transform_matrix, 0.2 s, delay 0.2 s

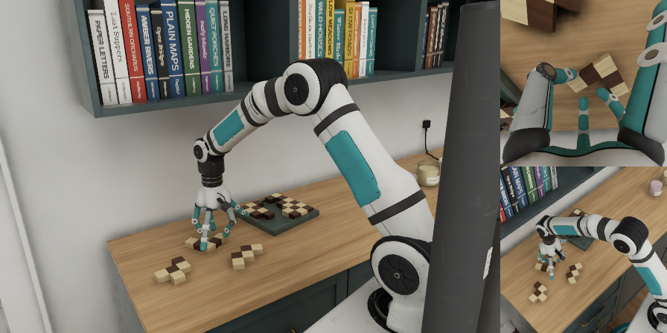R 644 1 41, 0 0 -100, 95 32 0, 46, tips 0 -31 146, 113 -37 129, 18 25 146, -18 25 147, -111 -36 131. Base. Camera -170 560 564, 72 -62 -32, -66 -75 -4
matrix: -0.322 0.947 0.000 0.644 0.947 0.322 -0.002 0.001 -0.002 -0.001 -1.000 0.041; gripper: 0.046; thumb: 0.000 -0.031 0.146; index: 0.113 -0.037 0.129; middle: 0.018 0.025 0.146; ring: -0.018 0.025 0.147; little: -0.111 -0.036 0.131
base: 0.000 0.000 0.000

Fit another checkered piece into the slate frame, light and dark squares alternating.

matrix: -0.314 0.949 -0.001 0.644 0.949 0.314 -0.003 0.001 -0.003 -0.002 -1.000 0.027; index: 0.112 -0.037 0.130; ring: -0.019 0.025 0.147; little: -0.113 -0.037 0.128
